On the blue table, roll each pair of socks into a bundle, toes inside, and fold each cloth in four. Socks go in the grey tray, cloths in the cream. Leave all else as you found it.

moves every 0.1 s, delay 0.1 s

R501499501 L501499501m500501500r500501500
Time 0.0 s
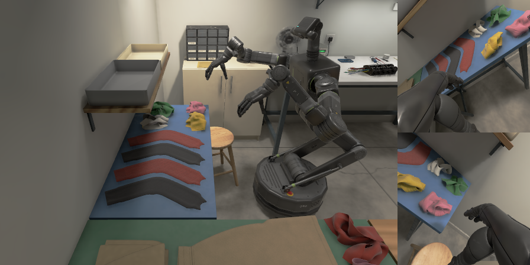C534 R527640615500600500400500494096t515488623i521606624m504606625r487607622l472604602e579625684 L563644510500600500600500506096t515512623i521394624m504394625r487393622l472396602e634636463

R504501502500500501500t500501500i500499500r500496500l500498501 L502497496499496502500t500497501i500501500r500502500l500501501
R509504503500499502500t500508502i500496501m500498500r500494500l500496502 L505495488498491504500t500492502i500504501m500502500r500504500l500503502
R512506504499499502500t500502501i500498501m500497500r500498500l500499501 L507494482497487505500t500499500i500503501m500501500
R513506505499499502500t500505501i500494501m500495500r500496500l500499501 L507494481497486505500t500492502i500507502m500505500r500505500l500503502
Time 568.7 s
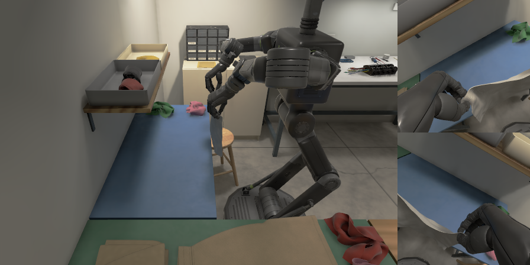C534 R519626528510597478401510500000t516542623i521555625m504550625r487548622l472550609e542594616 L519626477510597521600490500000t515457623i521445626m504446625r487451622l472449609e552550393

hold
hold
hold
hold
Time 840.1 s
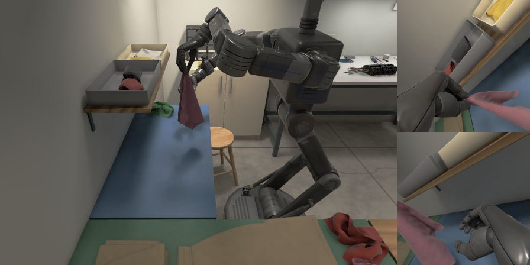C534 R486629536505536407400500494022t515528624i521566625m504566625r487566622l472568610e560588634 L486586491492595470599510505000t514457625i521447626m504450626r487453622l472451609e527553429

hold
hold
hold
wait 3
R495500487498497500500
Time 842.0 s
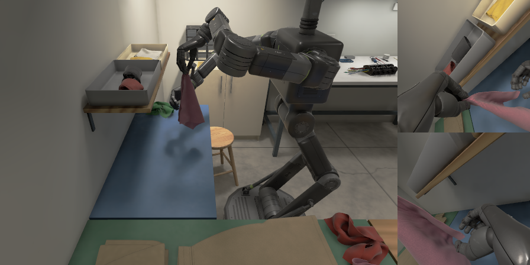C534 R479631508520527406402500479022t515528624i521566625m504566625r487566622l472568610e541596615 L486586491492595470599510505000t514457625i521447626m504450626r487453622l472451609e527553429

hold
hold
Rt500501500i500498500m500498500r500498500l500498500
Rt500503500m500499500
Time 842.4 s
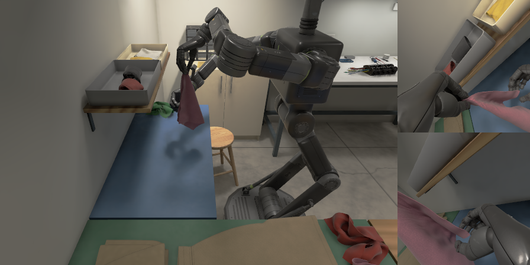C534 R480632505520527406402500479022t515528624i521566625m504566625r487566622l472568610e540597614 L486586491492595470599510505000t514457625i521447626m504450626r487453622l472451609e527553429

Rt500502500m500498500r500498500l500497500
Rr500498500
Rt501506498i500497499m500498499r500498500
Rt500501500i500499500m500499500
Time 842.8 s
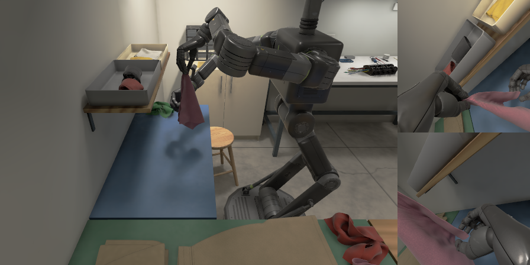C534 R480632506520527406402500479018t515530624i521564625m504564625r487564622l472565610e540597614 L486586491492595470599510505000t514457625i521447626m504450626r487453622l472451609e527553429

Rt500505499i500497500m500499500
Rt500508498i500496499m500498499
Rt500499501i500499500m500498500r500498500l500498500
Rt500497501m500499500
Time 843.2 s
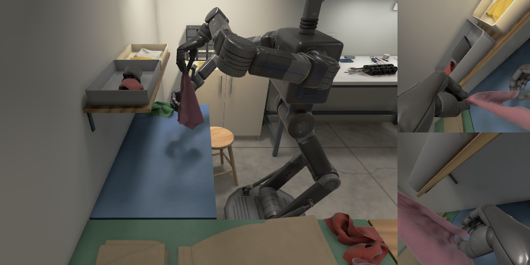C534 R480632506520527406402500479011t515536623i521561625m504562625r487563622l472565610e540597614 L486586491492595470599510505000t514457625i521447626m504450626r487453622l472451609e527553429

Rt500501500i500499500m500499500
Rt500499500i500501500m500501500
Rt500504499i500498500m500499500r500498500l500498500
Rt500498501i500500501
Rt500499500i500501500m500501500
Rt500505499i500498499m500499500
Rt500499501i500499500m500501501
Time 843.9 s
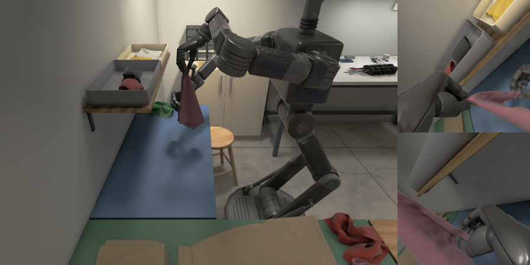C534 R480632506520527406402500479010t515535624i521560625m504561625r488559622l472561610e540597614 L486586491492595470599510505000t514457625i521447626m504450626r487453622l472451609e527553429

Rt500503500i500497500m500499500
Rt501507498i500495499m500498499r500496500l500496500
Rt500499500i500501500m500499500r500499500l500498500
Rt500502500i500499500m500499500r500496500l501496500
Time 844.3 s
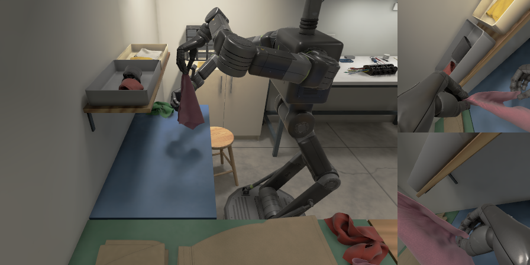C534 R480632506520527406402500479007t515537624i521558625m504561625r488559622l472561610e540597614 L486586491492595470599510505000t514457625i521447626m504450626r487453622l472451609e527553429

Rt499496502i500501501r500501500l501500500
Rt500498500i500501500r500498500l500498500
Rt500504498i500498499m500498499r500498500l500498500
Rt500502500i500496500m500496500
Ri500497501r500495500l500494500
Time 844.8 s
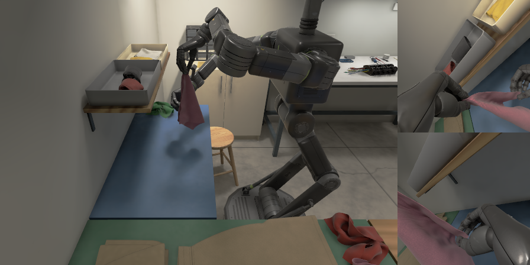C534 R480632506520527406402500479006t515538624i521558625m504559625r487556622l472557610e540597614 L486586491492595470599510505000t514457625i521447626m504450626r487453622l472451609e527553429

Ri500497501m500497501r500495500l500494500
Rt500502501i500495500m500496500r500494500l500494499
Rt500503500i500494499m500495500
Rt500505500i500494499m500495500
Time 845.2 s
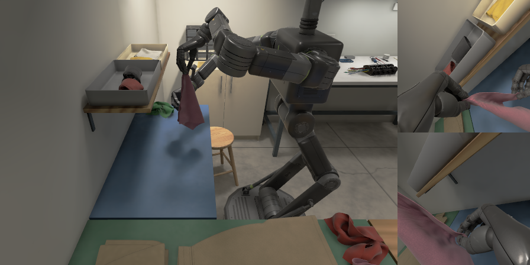C534 R480632506520527406402500479000t515539624i521554626m504555625r487550622l472550610e540597614 L486586491492595470599510505000t514457625i521447626m504450626r487453622l472451609e527553429

Rt500507499i500494498m500495500
Rm500495500
Rt500506498m500498499
Rt501512496i499492498m500497498
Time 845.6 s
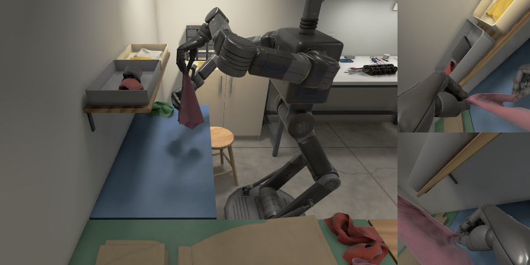C534 R480632506520527406402500479000t515540626i522552626m504550626r487547622l472549609e540597614 L486586491492595470599510505000t514457625i521447626m504450626r487453622l472451609e527553429

Rt502518493i498490496m501496497
Rt502518493i498489496
hold
hold
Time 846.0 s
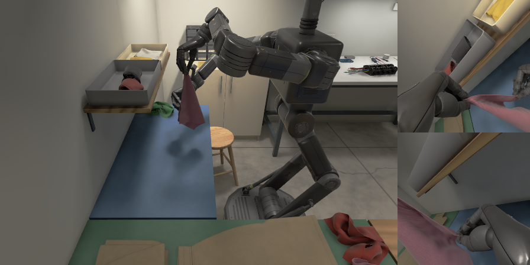C534 R480632506520527406402500479000t514540625i521550625m504550625r487547622l472549609e540597614 L486586491492595470599510505000t514457625i521447626m504450626r487453622l472451609e527553429

hold
hold
hold
hold
R503495504505501501500 L502504495501501500500e503497493
